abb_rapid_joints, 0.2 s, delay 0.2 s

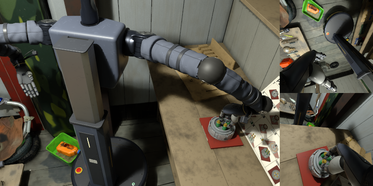R joints 71 127 -121 74 -31 76 40, 17 -637 897, 0 -1 -100, 50 86 0, 7, tips 16 31 125, 16 63 126, 7 45 63, -10 43 56, -22 42 51. L joints 75 122 -126 118 105 -81 37, 11 376 912, -63 -77 -9, -1 -11 99, 96, tips 15 12 123, 21 -106 124, 4 -106 125, -13 -107 122, -28 -104 102. Torso joints 732. Base. Camera -802 -437 1798, 70 19 -69, 25 -97 -1
T_ROB_R: MoveAbsJ [71.4,126.6,-121.3,74.0,-30.8,76.4,39.8], vmax, fine, tool0;
T_ROB_R: g_MoveTo 7.2;
T_ROB_R: Set_thumb [16.0,31.4,124.8];
T_ROB_R: Set_index [16.2,62.8,125.8];
T_ROB_R: Set_middle [6.8,44.6,63.0];
T_ROB_R: Set_ring [-10.0,43.2,55.9];
T_ROB_R: Set_little [-21.9,41.9,50.7];
T_ROB_L: MoveAbsJ [75.3,122.4,-126.2,118.2,105.5,-81.4,37.0], vmax, fine, tool0;
T_ROB_L: g_MoveTo 96.0;
T_ROB_L: Set_thumb [15.1,12.0,123.1];
T_ROB_L: Set_index [21.1,-105.7,124.2];
T_ROB_L: Set_middle [4.0,-106.2,125.3];
T_ROB_L: Set_ring [-12.5,-106.9,121.5];
T_ROB_L: Set_little [-28.1,-104.4,102.2];
Set_torso [731.8];
Set_base [0.0,0.0,0.0];

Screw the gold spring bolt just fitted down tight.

T_ROB_R: MoveAbsJ [66.1,119.3,-114.8,76.8,-50.8,85.5,14.9], vmax, fine, tool0;
T_ROB_R: g_MoveTo 9.3;
T_ROB_R: Set_thumb [15.7,29.8,124.8];
T_ROB_R: Set_index [15.3,64.2,125.8];
T_ROB_R: Set_middle [5.8,43.2,72.0];
T_ROB_R: Set_ring [-9.9,40.7,62.7];
T_ROB_R: Set_little [-21.0,39.4,56.4];
T_ROB_L: MoveAbsJ [75.3,122.4,-126.2,118.2,105.5,-81.4,36.9], vmax, fine, tool0;
